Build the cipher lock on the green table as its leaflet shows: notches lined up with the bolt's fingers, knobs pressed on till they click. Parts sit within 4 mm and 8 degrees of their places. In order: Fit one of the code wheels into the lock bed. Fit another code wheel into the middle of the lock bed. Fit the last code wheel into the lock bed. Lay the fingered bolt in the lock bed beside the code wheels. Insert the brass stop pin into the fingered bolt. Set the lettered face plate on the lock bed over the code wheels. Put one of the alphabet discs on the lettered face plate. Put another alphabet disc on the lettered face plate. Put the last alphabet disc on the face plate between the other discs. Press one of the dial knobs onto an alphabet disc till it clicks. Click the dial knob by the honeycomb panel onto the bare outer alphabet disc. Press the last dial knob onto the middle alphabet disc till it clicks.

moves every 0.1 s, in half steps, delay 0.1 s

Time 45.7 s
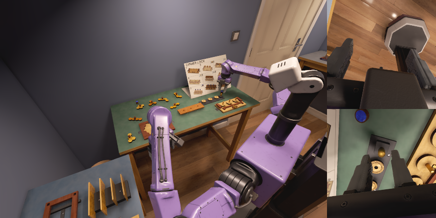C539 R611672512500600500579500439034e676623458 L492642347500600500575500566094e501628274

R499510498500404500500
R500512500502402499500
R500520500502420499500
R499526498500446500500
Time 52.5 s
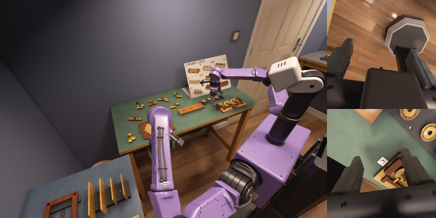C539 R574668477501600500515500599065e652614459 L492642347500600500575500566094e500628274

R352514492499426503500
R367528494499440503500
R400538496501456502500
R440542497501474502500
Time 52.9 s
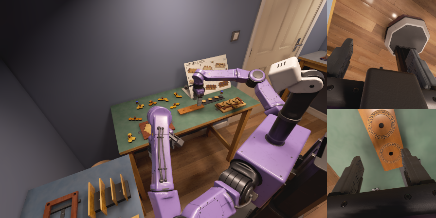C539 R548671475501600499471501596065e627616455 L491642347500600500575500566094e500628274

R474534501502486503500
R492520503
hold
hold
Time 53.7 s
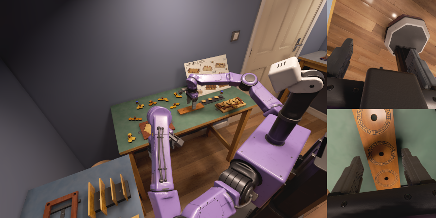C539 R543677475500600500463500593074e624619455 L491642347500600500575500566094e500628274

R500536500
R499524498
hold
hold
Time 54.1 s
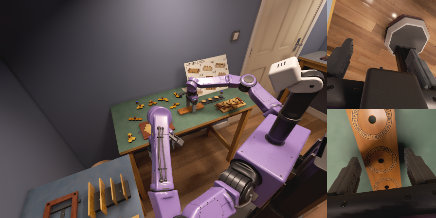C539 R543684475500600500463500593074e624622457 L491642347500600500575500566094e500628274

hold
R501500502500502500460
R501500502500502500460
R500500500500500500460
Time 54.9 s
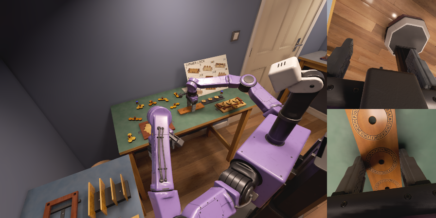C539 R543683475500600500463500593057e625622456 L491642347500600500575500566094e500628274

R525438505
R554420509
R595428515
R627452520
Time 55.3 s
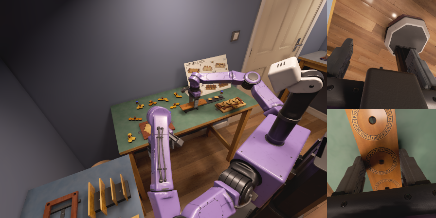C539 R549672476500600501463499593057e629617456 L491642347500600500575500566094e500628274

R648478522
R656492522
R658498523498500497500
R658500523
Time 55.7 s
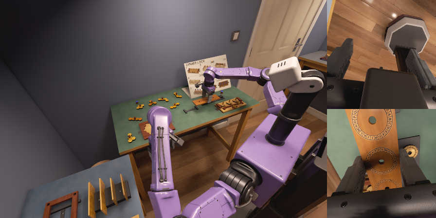C539 R575668480499600501463499593057e653614459 L492642347500600500575500566094e500628274

R658500523
R657502524
R648504522
R632508519
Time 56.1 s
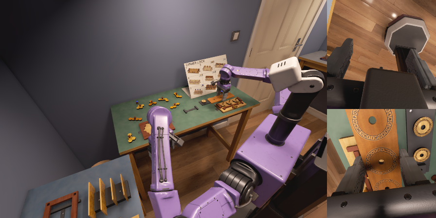C539 R604668485499600500463500593057e679620456 L492642347500600500575500566094e500628274

R594518513
R556522508
R525518505
R508508502
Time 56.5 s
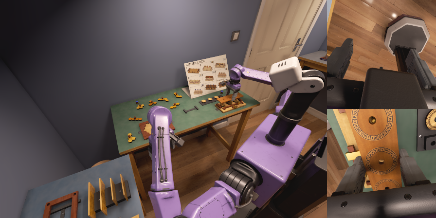C539 R620671487500600500463500593057e693630451 L492641347500600500575500566094e500628274

hold
hold
R500506500
R500512500
R500518500
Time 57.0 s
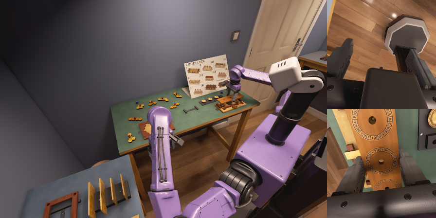C539 R620672487500600500463500593057e694631451 L492642347500600500575500566094e500628274

R500522500
R500526500
R500528500
R500526500
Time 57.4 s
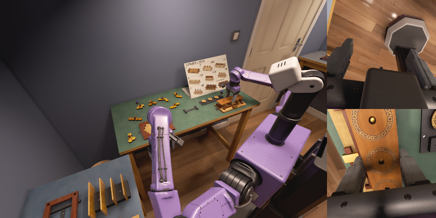C539 R620676487501600500463500593057e695633451 L492642347500600500575500566094e500628274

R500522500
R500514500
hold
hold
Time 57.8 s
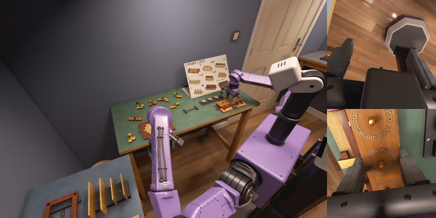C539 R620680487500600500463500593057e695634451 L492642347500600500575500566094e500628274

hold
R500500500500500500510
hold
hold
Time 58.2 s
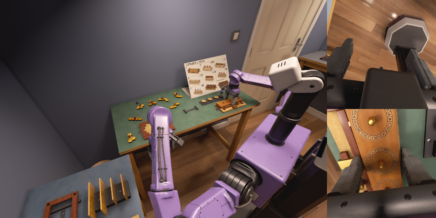C539 R620680487500600500463500593067e695634451 L492642347500600500575500566094e500628274

hold
R500492500
R498476501
R483458504500512500500
R457442508500532500500
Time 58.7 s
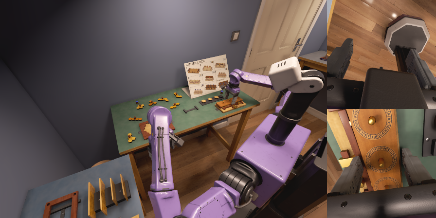C539 R620678487500600500464500593067e695634451 L492642347500600500575500566094e500628274

R426446512500560500500
R400460517500586500500e408440532
R388480521500604500500e399456533
R387492522499614503500
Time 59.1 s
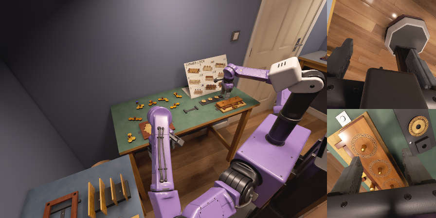C539 R606669490501600500503500600067e684623454 L492642347500600500575500566094e500628274

R387500522501616502500
R388504521501616502500
R390514520501608502500
R397528520501596502500
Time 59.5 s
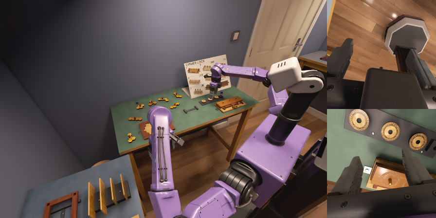C539 R583669494501600499575500567067e659618460 L492642347500600500575500566094e501628274

R421538515501574502500
R452540511501546502500
R480532506501522502500
R495518503
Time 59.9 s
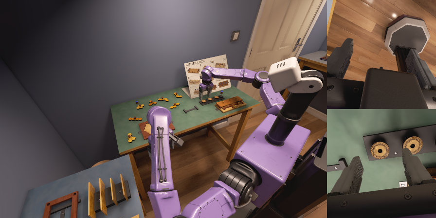C539 R572675496501600499593500538067e649620461 L491642347500600500575500566094e501628274

R498506501501502502500
hold
R500500500
hold
R503506501500504500484
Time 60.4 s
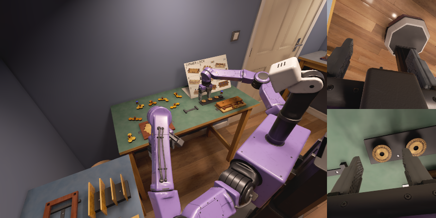C539 R572676496500600500593500536067e648621462 L491642347500600500575500566094e501628274

R502518499500510500500
R500530500500514500500
R500536500500512500500
R500528500500508500500
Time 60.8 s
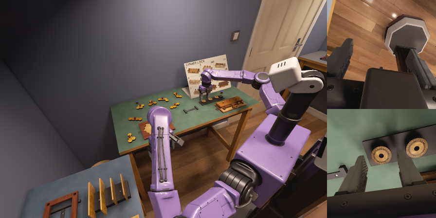C539 R572679496500600500595500531051e649622462 L492642347500600500575500566094e501628274

R500516500
hold
hold
hold
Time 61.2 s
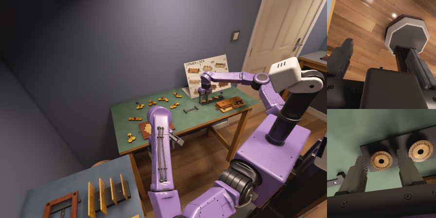C539 R572683496500600500596500528051e649624463 L492642347500600500575500566094e501628274

R500500500500500500460
R502500499500500500460
R502500499500500500464
hold
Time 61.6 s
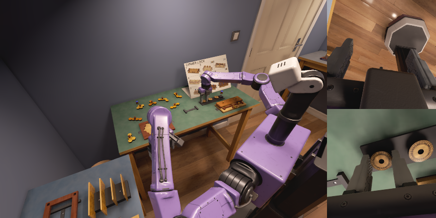C539 R572683496500600500596500528035e649624463 L492642347500600500575500566094e501628274

R500490500
R500476500
R515452494
R541430482
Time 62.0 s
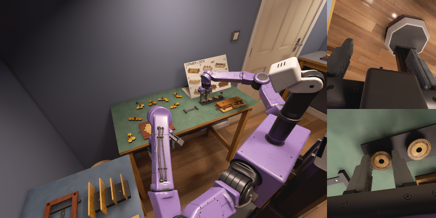C539 R572680496500600500596500528035e649623462 L491642347500600500575500566094e501628274

R577426467
R611444450
R630472442
R633494443
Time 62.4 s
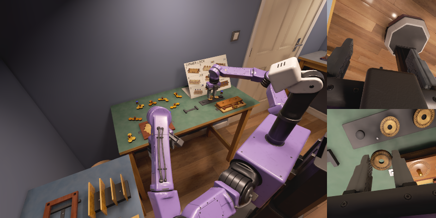C539 R587669490499600501596501528035e662619460 L491642347500600500575500566094e501628274

R608510453
R572522468
R538522481
hold
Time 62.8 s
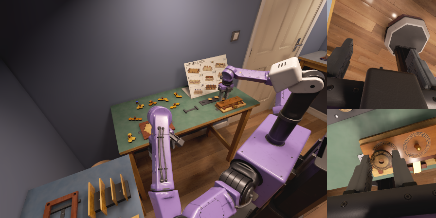C539 R605670482499600500596501528035e683625456 L492641347500600500575500566094e500628274

hold
hold
R502506499
R502514499
R502522499
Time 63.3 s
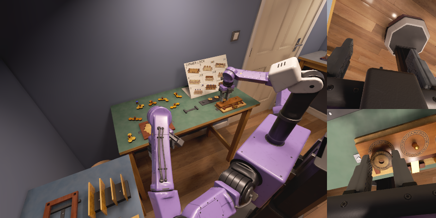C539 R606672481500600500596500528035e685626455 L492642347500600500575500566094e501628274

R500526500
R500526500
R500526500
R500518500
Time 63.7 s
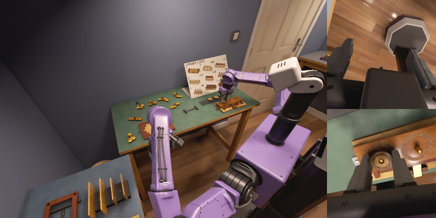C539 R606676481500600500596500528035e685628455 L492642347500600500575500566094e501628274

hold
hold
hold
R500500500499498498517
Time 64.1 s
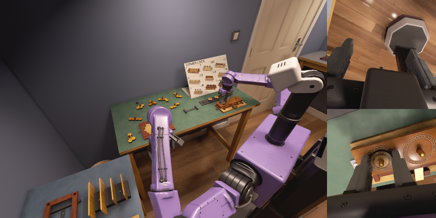C539 R606678481500600500596500528035e685629456 L492642347500600500575500566094e501628274

hold
R500500500500500500500
hold
R500492500
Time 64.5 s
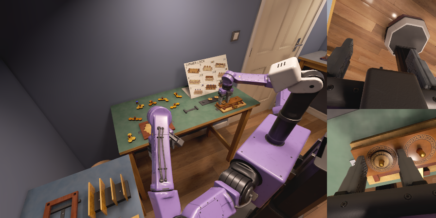C539 R606678481500600499596500529052e685628456 L491642347500600500575500566094e501628274

R500480500
R498466511500508500500
R494452531500524500500
R490452553500548500500
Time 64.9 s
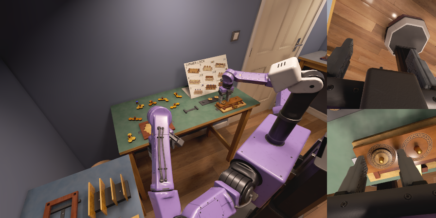C539 R606674482500600500597500526052e685627455 L492642347500600500575500566094e501628274

R486466572500574500500
R485486581500592500500
R483500585500600500500
R484514579502596499500
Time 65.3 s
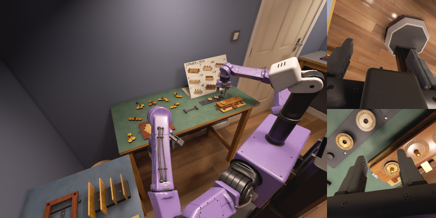C539 R603668495500600499598500479052e678623457 L492642347500600500575500566094e501628274

R487528569503586501500
R491538550503564501500
R496538529503540501500
R499530513
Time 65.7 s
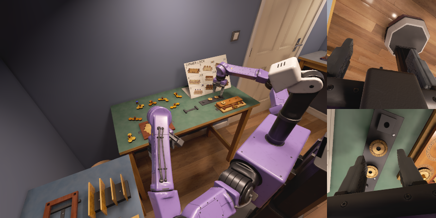C539 R601673507500600499576500435052e671623460 L491642347500600500575500566094e501628274

hold
hold
R500500500500500500500
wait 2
R500514500
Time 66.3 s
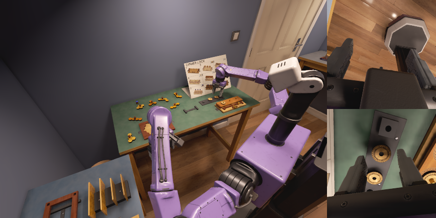C539 R601676508500600500573500431052e670625461 L492642347500600500575500566094e501628274

R500526500
R500534500
R500532500
R500522500
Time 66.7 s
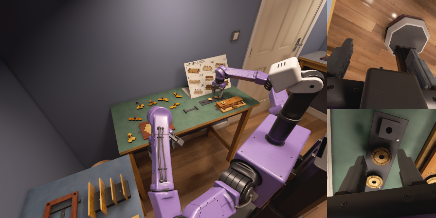C539 R601680508500600500573500431052e670626461 L492642347500600500575500566094e501628274

hold
hold
hold
R500500500500500500460
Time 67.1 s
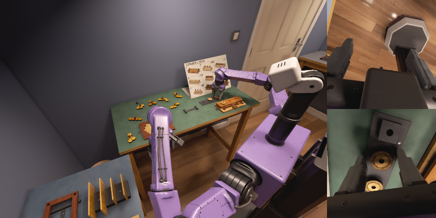C539 R601683508500600500573500431052e670627461 L492642347500600500575500566094e501628274

R500500500500500500460
R500500500500500500460
R500500500500500500490
R500496500500500500490
R502484499500500500490e504504499
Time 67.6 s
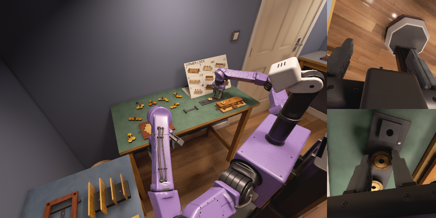C539 R601683508500600500573500431035e670627461 L492642347500600500575500566094e501628274

R503468498500496500500e503496498
R513452494500474500500
R522442490500446500500
R533446485500416500500
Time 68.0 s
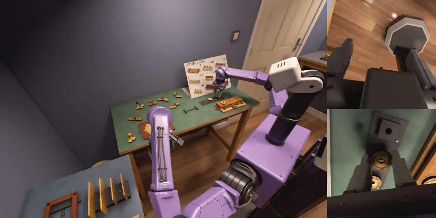C539 R601678507500600500576500435035e671627461 L492642347500600500575500566094e501628274

R541458482499398498500
R544472480499388498500
R544482480499386498500
R544490480499386498500
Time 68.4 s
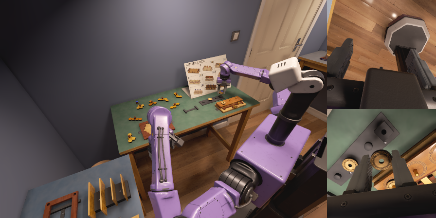C539 R608670504500600500599500489035e677624458 L492642347500600500575500566094e501628274

R542494481499386498500
R542496481500386500500
R542498481500384500500
R542498481500384500500
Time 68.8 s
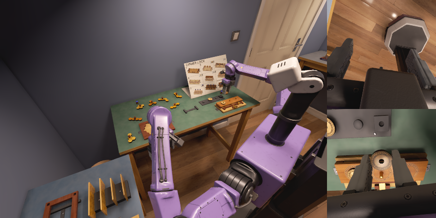C539 R616668501500600500582500557035e685625455 L492642347500600500575500566094e501628274

R545500481499386498500
R547500480499386498500
R549502479499386498500e538540484
R549504476499390498500e535558488
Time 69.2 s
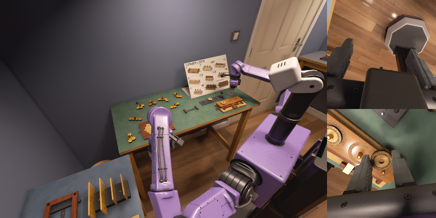C539 R624668497500600500523500597035e693629451 L492642347500600500575500566094e501628274

R547510477501400497500
R539516483501428497500
R527520489499458498500
R513516494499482498500
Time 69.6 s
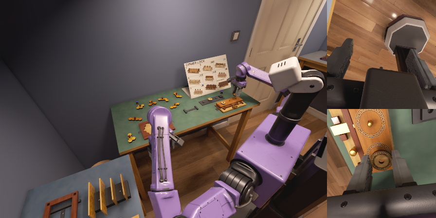C539 R633670493500600501462499592035e699639448 L492641347500600500575500566094e500628274

hold
hold
hold
R501504502
R501512502
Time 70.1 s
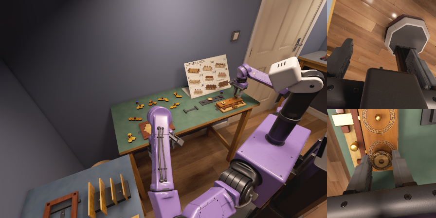C539 R634672492501600500454500589035e700642448 L492642347500600500575500566094e500628274

R501520502
R500526500
R500526500
R500526500
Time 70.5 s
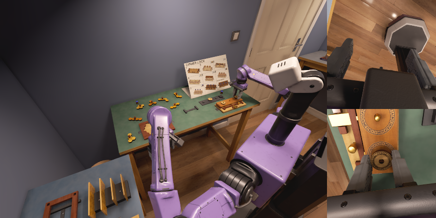C539 R634675493501600500455500589035e701644447 L492642347500600500575500566094e500628274

R500516500499500503500
hold
hold
hold
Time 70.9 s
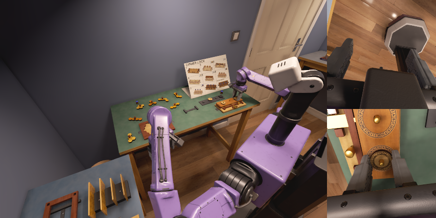C539 R634678493500600500455500589035e701645447 L492642347500600500575500566094e500628274

R500500500500500500517
hold
hold
hold
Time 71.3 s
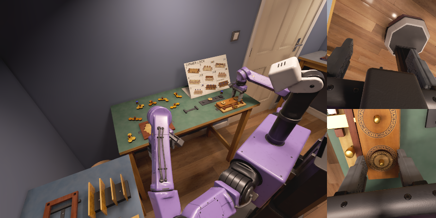C539 R634678493500600500455500589052e701645447 L492642347500600500575500566094e500628274

R500492500
R497478499
R478462503500504500500
R445450511500510500500
R406454518501520497500
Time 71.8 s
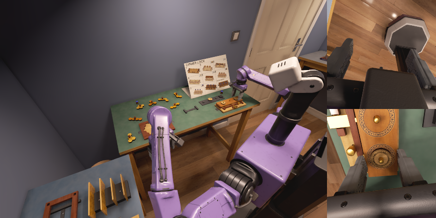C539 R632674493499600500456500590052e699638449 L492641347500600500575500566094e500628274

R373468524502532499500e402404545
R354486527500540500500e382424547
R347500527499544503500
R356512526499540503500
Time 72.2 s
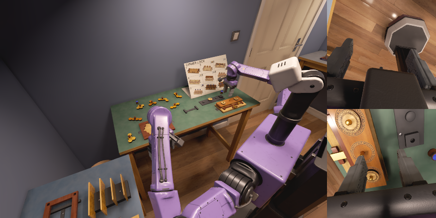C539 R613668497501600500471500596052e684625455 L491642347500600500575500566094e500628274

R372526522502534503500
R403538518502526503500
R442542511501516502500
R475534505501508502500
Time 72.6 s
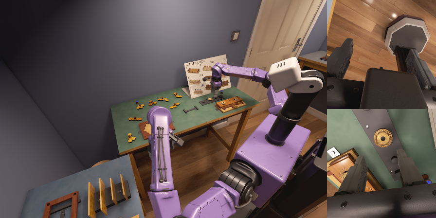C539 R588673501501600500495500600052e661621461 L491642347500600500575500566094e501628274

hold
R498506501
hold
hold
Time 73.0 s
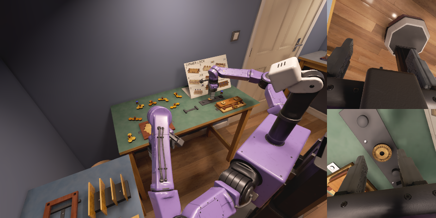C539 R586676502500600500497500600052e660622462 L492641347500600500575500566094e500628274

hold
R501514502
R501526502
R501534502
